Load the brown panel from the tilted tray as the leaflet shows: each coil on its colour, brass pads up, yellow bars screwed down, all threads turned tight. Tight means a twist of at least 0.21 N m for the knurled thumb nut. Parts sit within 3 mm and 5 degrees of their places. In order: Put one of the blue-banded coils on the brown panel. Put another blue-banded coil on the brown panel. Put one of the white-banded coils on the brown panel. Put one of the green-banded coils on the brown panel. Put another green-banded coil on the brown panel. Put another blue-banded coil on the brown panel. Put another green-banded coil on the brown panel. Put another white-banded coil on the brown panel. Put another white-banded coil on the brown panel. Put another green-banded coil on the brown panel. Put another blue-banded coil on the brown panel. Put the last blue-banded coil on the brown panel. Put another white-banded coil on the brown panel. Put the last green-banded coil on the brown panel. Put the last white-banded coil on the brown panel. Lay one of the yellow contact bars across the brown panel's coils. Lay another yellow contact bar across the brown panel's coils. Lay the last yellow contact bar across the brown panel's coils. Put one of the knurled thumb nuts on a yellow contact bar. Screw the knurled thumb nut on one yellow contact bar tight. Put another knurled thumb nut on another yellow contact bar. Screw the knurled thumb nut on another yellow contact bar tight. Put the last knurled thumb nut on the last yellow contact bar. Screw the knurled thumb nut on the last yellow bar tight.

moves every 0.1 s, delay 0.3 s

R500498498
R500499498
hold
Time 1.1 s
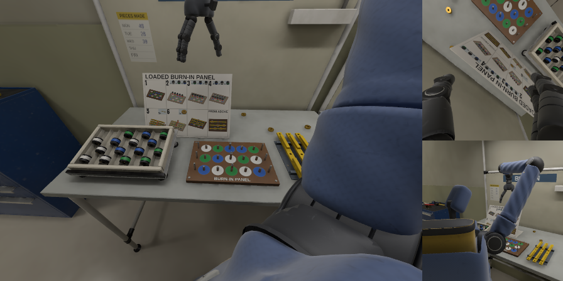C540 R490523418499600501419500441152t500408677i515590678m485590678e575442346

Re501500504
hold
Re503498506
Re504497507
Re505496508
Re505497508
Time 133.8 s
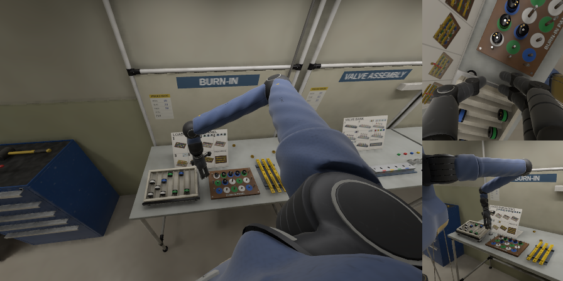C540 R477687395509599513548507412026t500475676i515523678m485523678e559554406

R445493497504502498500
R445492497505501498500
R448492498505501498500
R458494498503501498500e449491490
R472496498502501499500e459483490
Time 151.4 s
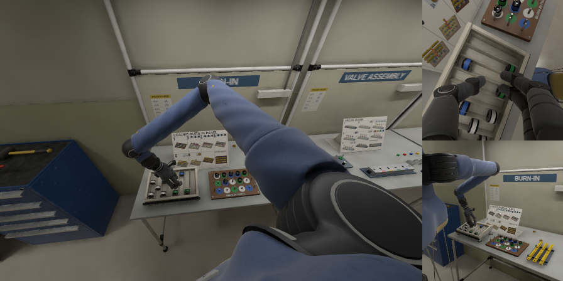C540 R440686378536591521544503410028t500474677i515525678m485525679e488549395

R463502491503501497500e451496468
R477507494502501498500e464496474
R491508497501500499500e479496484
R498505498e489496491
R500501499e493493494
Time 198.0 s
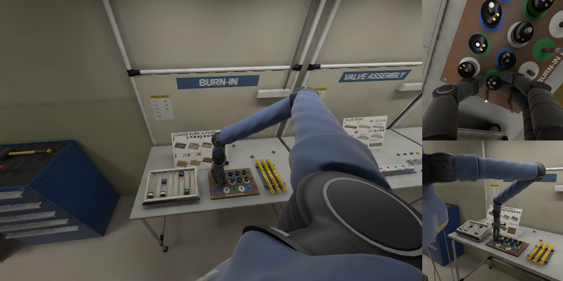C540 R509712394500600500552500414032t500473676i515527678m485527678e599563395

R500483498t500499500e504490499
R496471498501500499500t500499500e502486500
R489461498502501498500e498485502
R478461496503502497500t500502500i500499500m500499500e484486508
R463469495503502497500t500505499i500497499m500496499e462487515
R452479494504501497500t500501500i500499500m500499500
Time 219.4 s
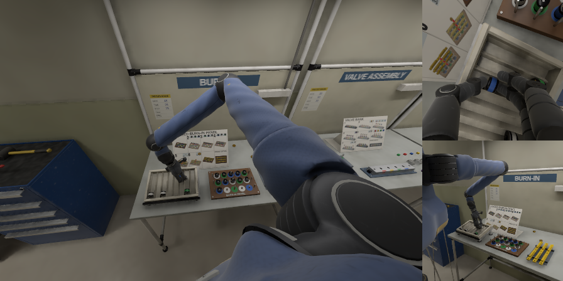C540 R449696395517596523545513412018t500479676i515518677m485519678e519553404

R500488497m500491497
R501478494501500500500i500498500m500490497
R506467494502501501500
R512462496504501502500
R524464505506502503500e530475502
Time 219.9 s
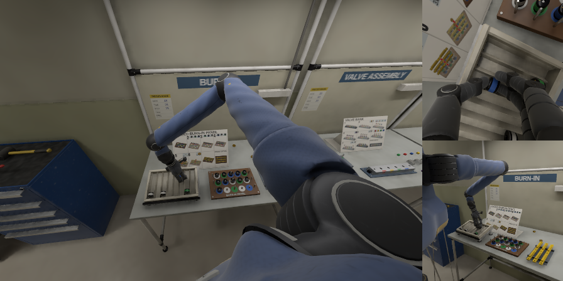C540 R450693395517596523545513412013t500482675i515513676m485520678e520550404

R536471513507502503500
R543478518506502503500
R545483520506502503500
R546489521507502503500
R543497520507502503500e552500497
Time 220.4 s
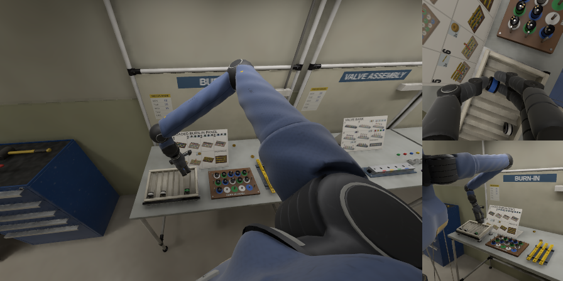C540 R462676398513594532542524412012t500482675i515512676m485520678e539538406

R534515515507502504500
R523534510508502504500
R512547504508502503500
R503551500507502503500
R499547497507501503500e499546502
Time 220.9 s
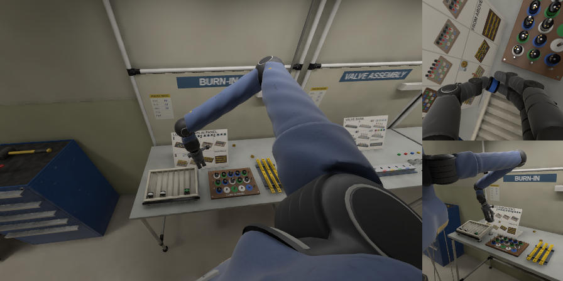C540 R482677409507590542536537414012t500482675i515512676m485520678e561542405

R500539497506501503500e505544499
R502527497504501503500e509534496
R501517497503501503500e510525496
R499509497502500502500e511518497
R499505497e511515497
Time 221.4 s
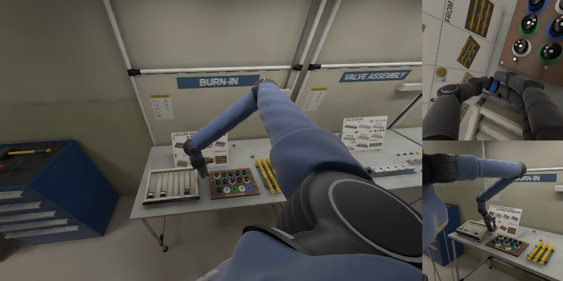C540 R485702410504585552532548418012t500482675i515512676m485520678e560563405

R499501498
hold
hold
hold
R500507499501500499500
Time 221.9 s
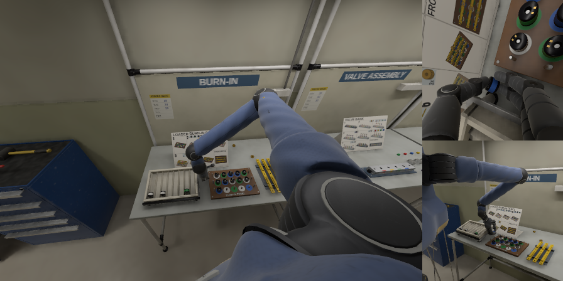C540 R485706410503584554530550419012t500482675i515512676m485520678e562568405

R499514500502501498500
R499514500
R499508499t500505499m500492498
R501503498t500502499m500497499
Rt500499500i500501500m500501500
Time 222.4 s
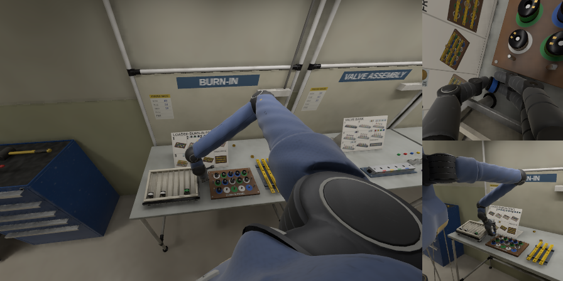C540 R484711411505583555530551420012t500482675i515512676m485520678e559572405

Rt500498500i500503500m500503500
Rt500498500m500503500
hold
R499498497t500497500i500503500m500503500
R498496490t500498500i500504500
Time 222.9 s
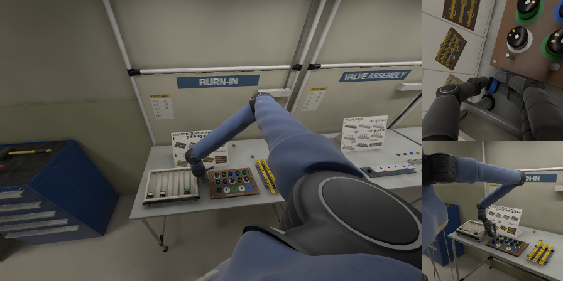C540 R485712411505583555530551420017t500479676i515514676m485522678e559573405

R497495483499500500500t500497500i500506501m500505500
R496495486492500500500t500496500i500508501
R496497494484500501500t500495501i500508502
R497498502481500502500t500494501i500509502m500503500
R498500506480500503500t500495500i500507501m500503500e531489496
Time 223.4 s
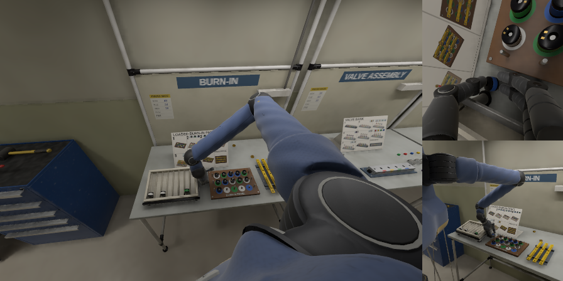C540 R484711406505586551531547417026t500475676i515520676m485527678e559572405

R497500508480500503500t500494500i500507500m500505500
R496501507480500503500
R496503505479500503500i500503500m500502500
R498505504480500502500t500499500
R499503503488500502500
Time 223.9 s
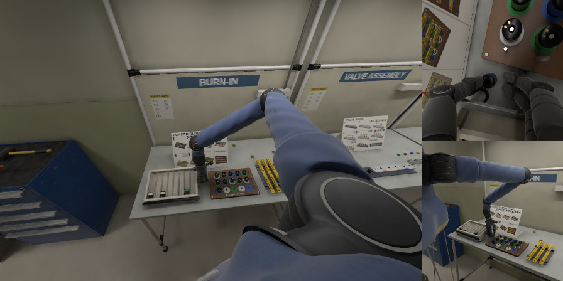C540 R482712408502598519529517406043t500466676i515531678m485532678e571568403

hold
Rt500501500
hold
R500499498500500500500
R501500495
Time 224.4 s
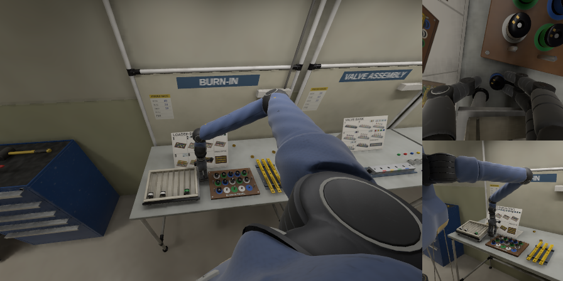C540 R481714409500600500529500404045t500465676i515532678m485532678e573569402

R501501493
R501500494
hold
hold
Rt500504500i500496500m500496500
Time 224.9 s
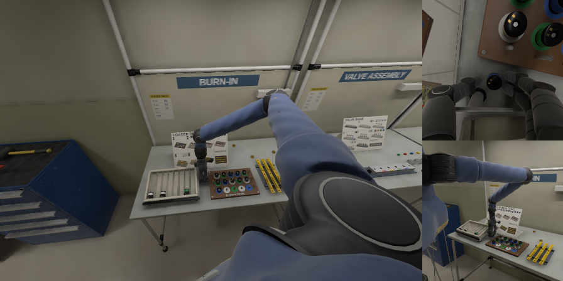C540 R482715407500600500529500404044t500466676i515532678m485532678e573569402

Rt500512500i500488500m500488500
Rm500488500
Rt500501500i500499500m500498500
Rt500504499i500497499m500497499
Rt500508497i500495498m500494498
Rt500510497i500492498m500492498
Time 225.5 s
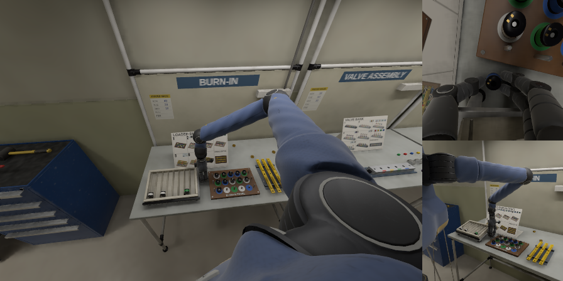C540 R482715407500600500529500404026t500475677i515524678m485523679e574569402

Rt500509497i500492498m500492497
hold
hold
R500488499m500493498
R501477498500499500500
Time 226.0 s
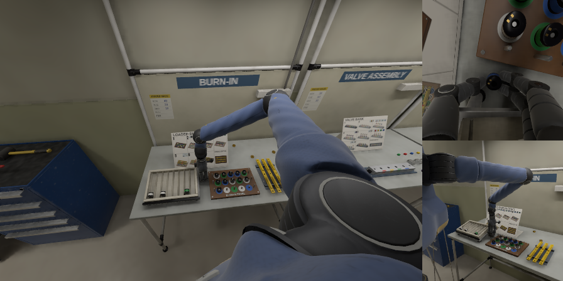C540 R482715407500600500529500404024t500476676i515523678m485522678e573569402

R505466497500498500500e511481499
R512460495500497500500e518478497
R524462492500497500500
R537470488499496499500
R546481486499496499500
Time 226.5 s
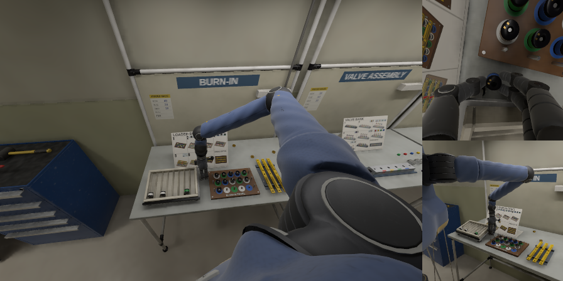C540 R484704406500600500531500405024t500476676i515523678m485522678e579562401

R550492485499496499500
R552499484500496500500
R551501485500496500500e549498476
R551501484499496500500
R550500485500496499500
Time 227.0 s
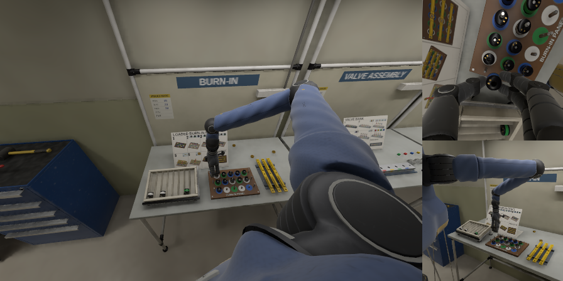C540 R505693401500600500538500408024t500476676i515523678m485522678e605558392

R552501484500496499500
R551501484499496500500
R551501485500497500500
R551501485500497499500
R550503485500496499500
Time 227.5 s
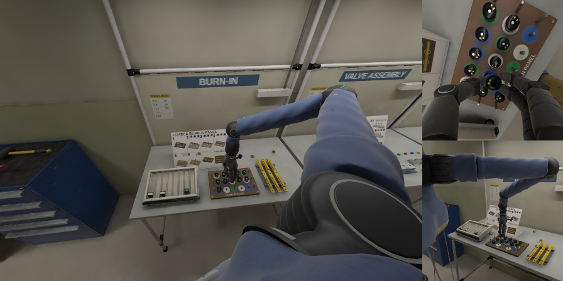C540 R533695394500600500545500411024t500476676i515523678m485522678e631558376

R545505486500496500500
R533508489
R520510493500498499500
R508508497500499499500
R502505499
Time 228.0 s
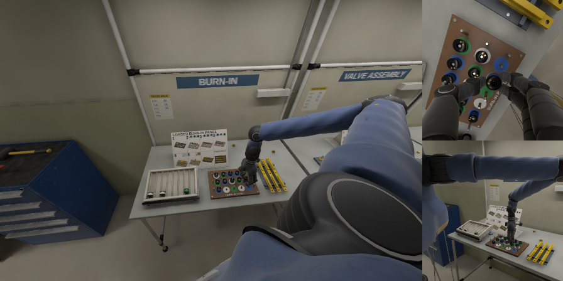C540 R559697387500600500551500414024t500476676i515523678m485522678e650559357

R500502499
R500501498
hold
R499499498
R499499499
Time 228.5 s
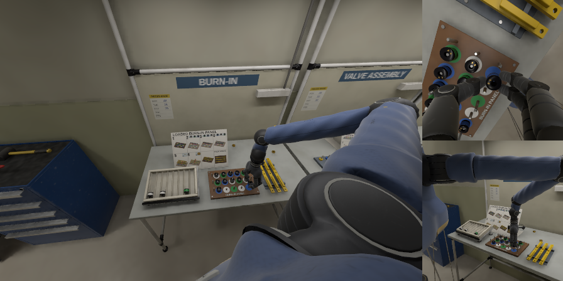C540 R562701386500600500552499414024t500476676i515523678m485522678e651559356

hold
hold
hold
R499503499
R499508499
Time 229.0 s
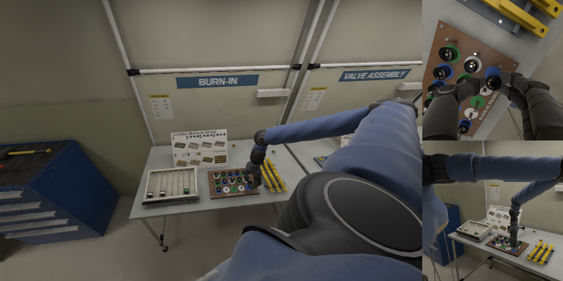C540 R562702386500600500551500414024t500476676i515523678m485522678e650559357

R500511499
R500513499
R499512499
R500509499
R500506499
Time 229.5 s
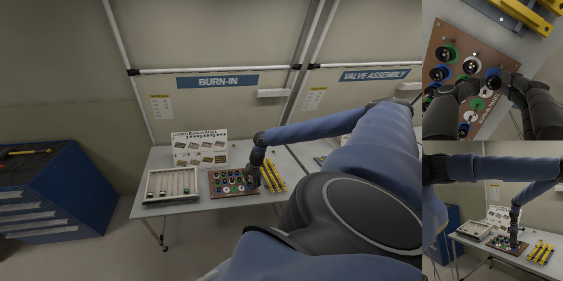C540 R562706386500600499551499414024t500476676i515523678m485522678e648560359

R500503499
R500501499
hold
hold
Rt500504499i500496499m500497499
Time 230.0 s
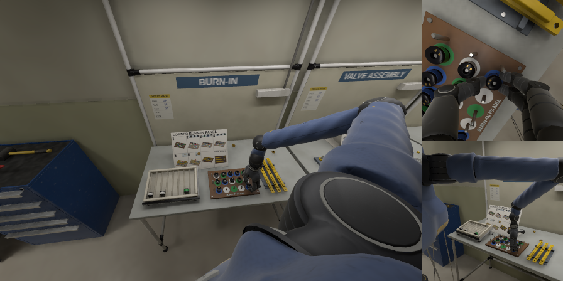C540 R562711386500600500551499414023t500477676i515523678m485522678e647561361

Rt500499500i500499500m500499500
Rt500498500i500502500m500501500
Rt500497500i500503500m500503500
Ri500503500m500503500
Rt500498500
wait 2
R499493498
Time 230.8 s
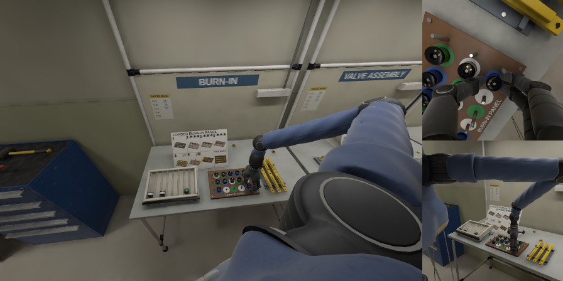C540 R562711387500600500551499414030t500473676i515526678m485526678e647561361

R499483498
R494473497501500500500t500499500i500501500m500501500
R485467496501500499500
R472471494501500498500t500501500i500499500m500499500
R457482494502501498500t500504499i500496499m500496499
R447491493502501498500t500500501i500499500m500499500e460501541
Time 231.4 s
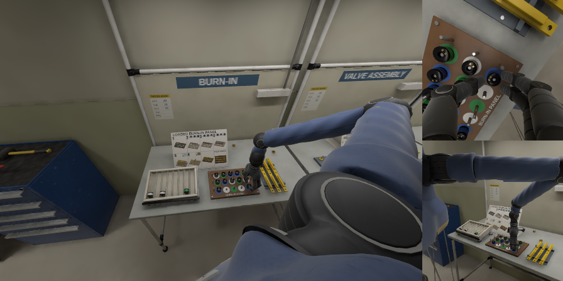C540 R560703386500600501551500414032t500472676i515527678m485527678e648559358

R445495492502501498500t500503499i500497499m500497499e451501544
R446495492502501498500t500500501i500500501m500499500
R447495490502500498500t500504499i500497500m500497500
R447495490502500498500t500501500i500500501m500500501
R447495490503501498500t500499500e441502536
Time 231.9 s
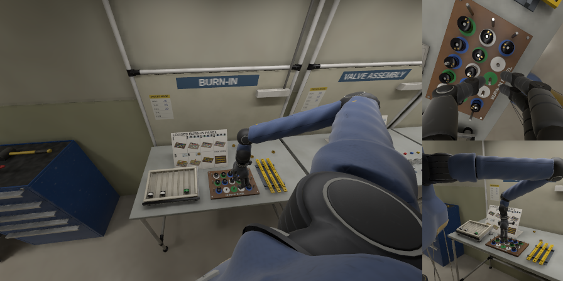C540 R536696383503600504550502413027t500474676i515524677m485524677e627561379

R447495491t500498501m500502500
R447495492502501498500i500501500m500501500
R447496492502501498500
R446496491503501498500e435503521
R447495490e435501516
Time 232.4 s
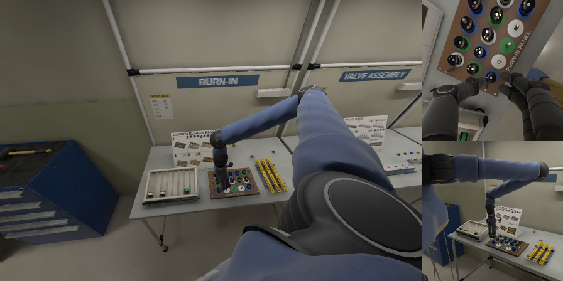C540 R508694378506599508549504413027t500475676i515524678m485524678e593562397

R447495490502500499500e435501512
R448496491503501498500e435504509
R446494492503501499500e435501505
R447496491502501499500
R448495491502501499500e437494499
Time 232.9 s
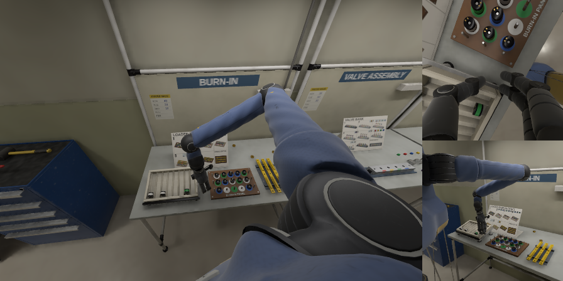C540 R480693374509599512548506413028t500474677i515525678m485524678e556563406

R449495491503500498500e432482497
R448495491503500499500e435485493
R448495490502501499500e440489490
R449495491502501499500e439484487
R449495492503501499500e442487485
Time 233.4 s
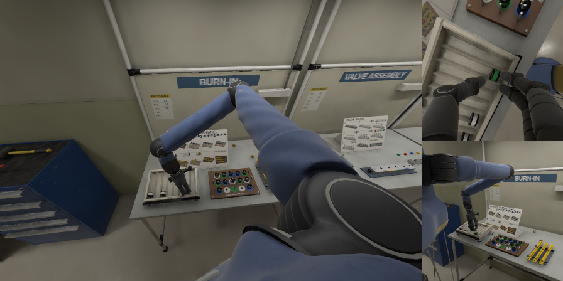C540 R453691370513598517547509412028t500474677i515525678m485524678e520558404

R449495492503501499500e445491482
R450496491502500499500e442484477
R450495491502500499500e439473472
R453495492502501499500e446479472
R463495493e463492479
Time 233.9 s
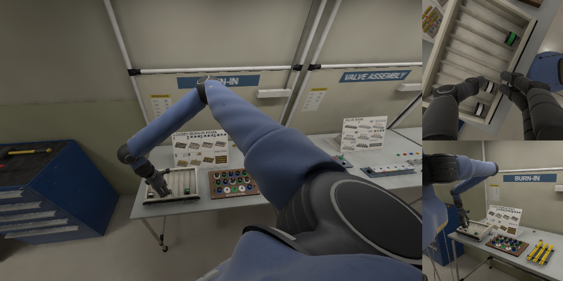C540 R425689366516597520545511412028t500474677i515525678m485524678e488550395

R477498495501500500500e481502489
R490500498
R499503499
R501503499
hold
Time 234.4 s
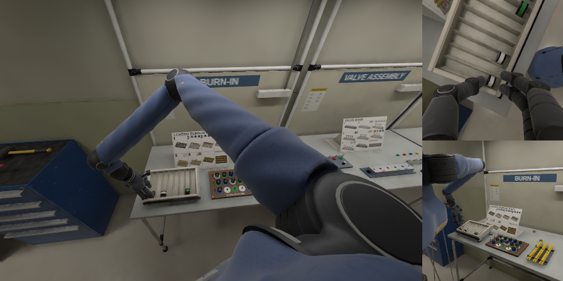C540 R407688364518596523545512412028t500474677i515525678m485524678e471545386

R499500498
R499500498
hold
hold
hold
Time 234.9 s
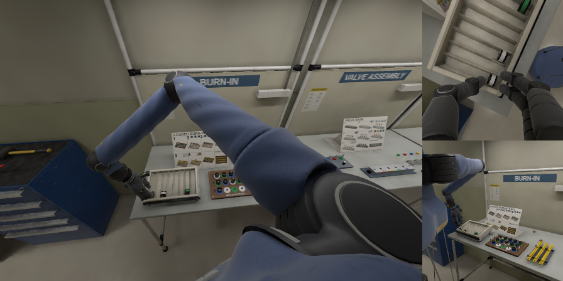C540 R407690363517596523545513412028t500474677i515525678m485524678e470546385

hold
hold
R500499499
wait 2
R499507501
R498514503
R498516504
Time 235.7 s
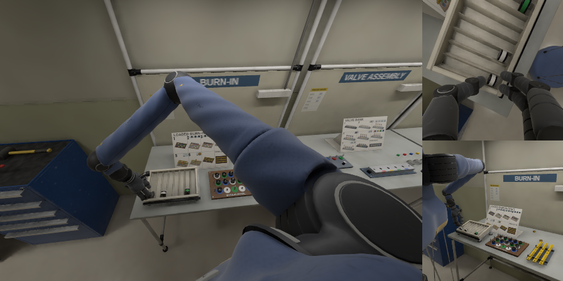C540 R407690364517596523545513412028t500474677i515525678m485524678e470546385

R499512502
R500508501
R499504502
R499500506
R499498509
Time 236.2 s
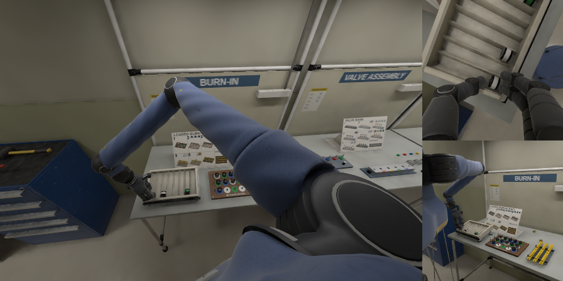C540 R406697366518596523545512412028t500474677i515525678m485524678e470551385

R499497511
R499497511
R499497508
hold
R501498497
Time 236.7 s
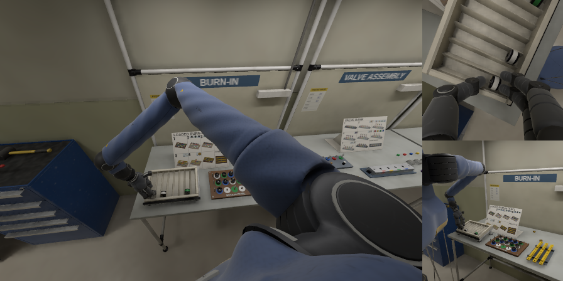C540 R405697371517596522545512412028t500474677i515525678m485525678e471551386

R502498493
R501498493
R500498495
R500498497
hold
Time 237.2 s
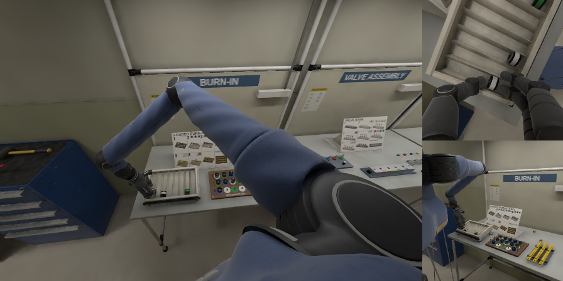C540 R406696370517596523545513412028t500474677i515525678m485525678e471551386

hold
R500504501
R500509502t500504500i500495500m500496500
R499510502t500505500m500495500
R499506501t500505500i500495500m500495500e496503498
R500502499t500505500i500495500m500495500e496502499
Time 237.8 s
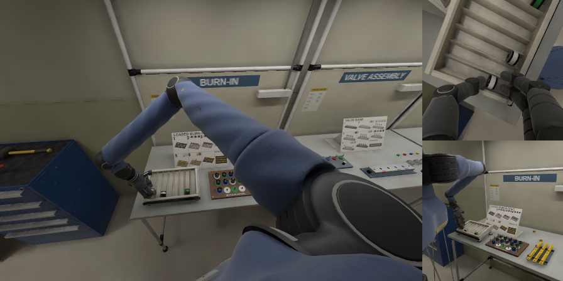C540 R406698371517596523545513412028t500474677i515525678m485525678e471552386

Rt500502499i500498499m500498499
Rt500505497i500496498m500496498
Rt500508496i500495497m500493497
Rt500508497i500495498
Rm500492497
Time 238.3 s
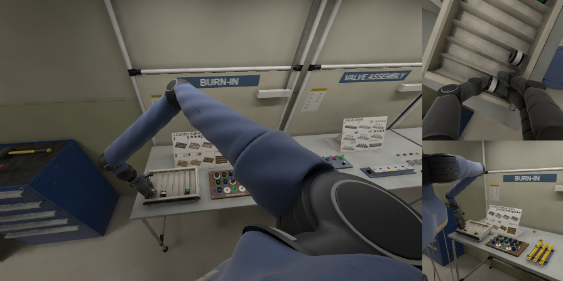C540 R406700371518596523545513412017t500480677i515518678m485520678e471553386

R499497498
R500489496m500491497
R501479495501500500500
R503467493502500500500
R507459493502501501500
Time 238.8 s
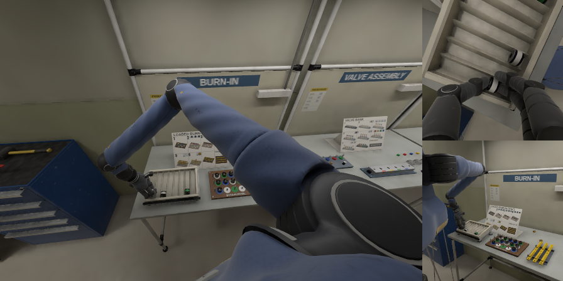C540 R406700371517596523545513412012t500482675i515512675m485521678e471552386

R515455497503501502500e517468507
R525457503504501502500e523468509
R535466510504501501500e532473513
R541477517503501501500e539482516
R545487522504502501500e542488517
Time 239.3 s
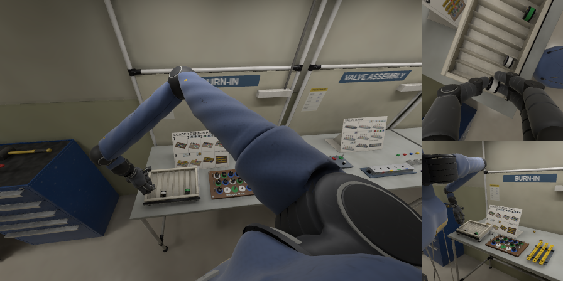C540 R411680369515595527544518412012t500482675i515512675m485521678e479536389

R546492523504502502500e544491516
R546495523504501502500e544493514
R546496523504501501500
R545496524504501501500
R545496524504501502500
